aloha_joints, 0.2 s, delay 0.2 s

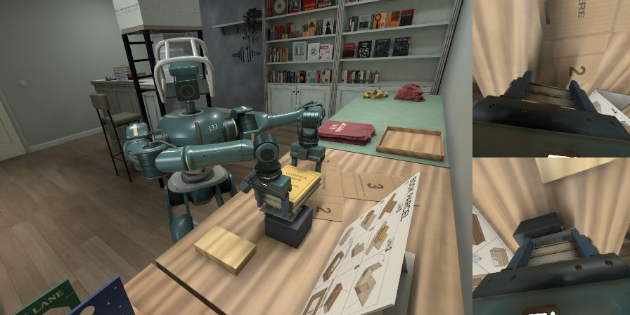R joints 100 -9 -89 59 -74 90 -52, 457 137 111, -9 11 -99, -86 -51 2, 75. L joints 127 85 -113 126 -77 92 -17, 340 330 107, 7 -11 -99, 86 51 0, 75. Torso joints 263. Base. Camera 970 -123 546, -87 27 -42, 33 94 -8
[2.216, 1.476, -1.964, 2.203, -1.338, 1.608, -0.295, 0.68, 1.744, -0.165, -1.553, 1.028, -1.298, 1.577, -0.903, 0.68, 0.263, 0.000, 0.000, 0.000]

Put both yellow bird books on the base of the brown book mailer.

[2.214, 1.470, -1.961, 2.203, -1.321, 1.571, -0.296, 0.68, 1.739, -0.173, -1.539, 1.044, -1.285, 1.546, -0.874, 0.68, 0.263, -0.001, 0.005, 0.015]
